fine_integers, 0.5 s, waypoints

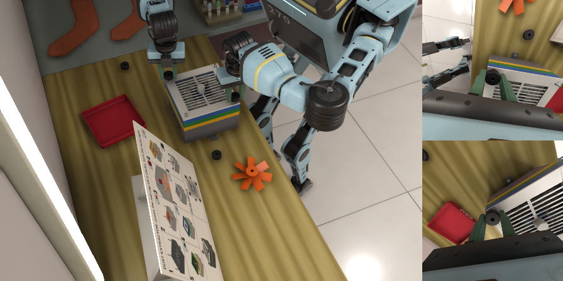R 479 -167 146, 0 -1 -100, -78 63 0, 30. L 380 39 146, 0 -1 -100, 93 -37 0, 30. Base. Camera 1068 719 1240, -39 -44 -81, -76 65 0
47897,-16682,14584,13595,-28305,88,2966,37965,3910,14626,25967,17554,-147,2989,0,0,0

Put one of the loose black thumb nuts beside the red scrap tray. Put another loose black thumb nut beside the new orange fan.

48183,-18074,17694,6647,-30690,82,0,37914,4988,17562,29803,9784,-91,3,-9,17,-1
